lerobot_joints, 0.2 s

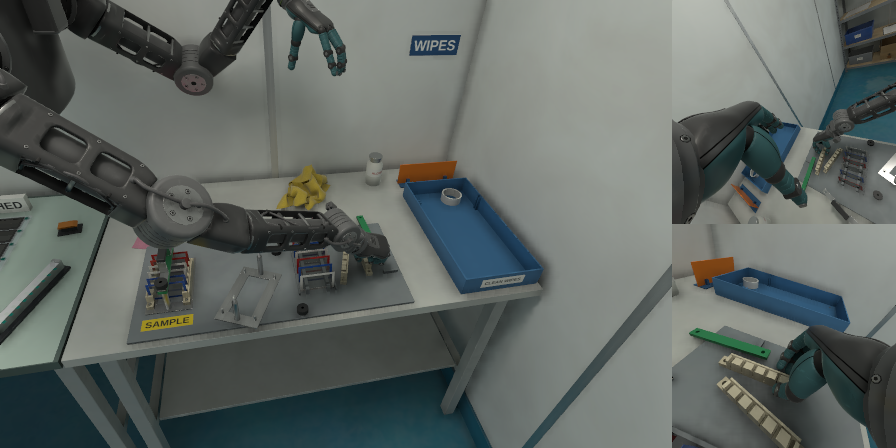R joints 45 10 -58 36 50 -25 27, 682 -92 839, -1 35 -94, 100 0 0, 23, tips 15 28 125, 23 65 125, 6 66 125, -10 40 66. L joints 46 15 -18 104 49 -98 -1, 567 96 1271, 1 -15 -99, -74 66 -10, 96, tips 15 12 123, 21 -106 124, 4 -106 125, -13 -107 122. Torso joints 520. Base. Camera 406 -808 1568, 20 75 -63, 98 -21 5
{"right_j1.pos": 45.1, "right_j2.pos": 9.7, "right_j3.pos": -58.0, "right_j4.pos": 36.3, "right_j5.pos": 49.7, "right_j6.pos": -25.3, "right_j7.pos": 27.3, "right_grip.pos": 24, "right_thumb_x.pos": 15.1, "right_thumb_y.pos": 27.9, "right_thumb_z.pos": 124.6, "right_index_x.pos": 23.5, "right_index_y.pos": 65.5, "right_index_z.pos": 124.9, "right_middle_x.pos": 6.2, "right_middle_y.pos": 66.2, "right_middle_z.pos": 125.0, "right_ring_x.pos": -10.0, "right_ring_y.pos": 40.2, "right_ring_z.pos": 66.1, "left_j1.pos": 45.9, "left_j2.pos": 15.1, "left_j3.pos": -18.0, "left_j4.pos": 104.3, "left_j5.pos": 48.7, "left_j6.pos": -98.3, "left_j7.pos": -0.7, "left_grip.pos": 100, "left_thumb_x.pos": 15.0, "left_thumb_y.pos": 12.0, "left_thumb_z.pos": 123.1, "left_index_x.pos": 21.1, "left_index_y.pos": -105.6, "left_index_z.pos": 124.2, "left_middle_x.pos": 4.0, "left_middle_y.pos": -106.2, "left_middle_z.pos": 125.3, "left_ring_x.pos": -12.6, "left_ring_y.pos": -106.9, "left_ring_z.pos": 121.5, "t1.pos": 520.3, "forward.pos": 0.0, "left.pos": 0.0, "turn_left.pos": 0.0}

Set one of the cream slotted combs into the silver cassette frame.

{"right_j1.pos": 45.5, "right_j2.pos": 8.0, "right_j3.pos": -57.8, "right_j4.pos": 32.7, "right_j5.pos": 51.9, "right_j6.pos": -23.7, "right_j7.pos": 24.1, "right_grip.pos": 25, "right_thumb_x.pos": 15.3, "right_thumb_y.pos": 27.0, "right_thumb_z.pos": 124.9, "right_index_x.pos": 23.6, "right_index_y.pos": 66.0, "right_index_z.pos": 125.0, "right_middle_x.pos": 6.0, "right_middle_y.pos": 66.7, "right_middle_z.pos": 125.2, "right_ring_x.pos": -10.2, "right_ring_y.pos": 40.3, "right_ring_z.pos": 66.5, "left_j1.pos": 45.9, "left_j2.pos": 15.1, "left_j3.pos": -18.0, "left_j4.pos": 104.3, "left_j5.pos": 48.7, "left_j6.pos": -98.3, "left_j7.pos": -0.7, "left_grip.pos": 100, "left_thumb_x.pos": 15.0, "left_thumb_y.pos": 12.0, "left_thumb_z.pos": 123.1, "left_index_x.pos": 21.1, "left_index_y.pos": -105.6, "left_index_z.pos": 124.2, "left_middle_x.pos": 4.0, "left_middle_y.pos": -106.2, "left_middle_z.pos": 125.3, "left_ring_x.pos": -12.6, "left_ring_y.pos": -106.9, "left_ring_z.pos": 121.5, "t1.pos": 520.3, "forward.pos": 0.1, "left.pos": 0.0, "turn_left.pos": 0.0}
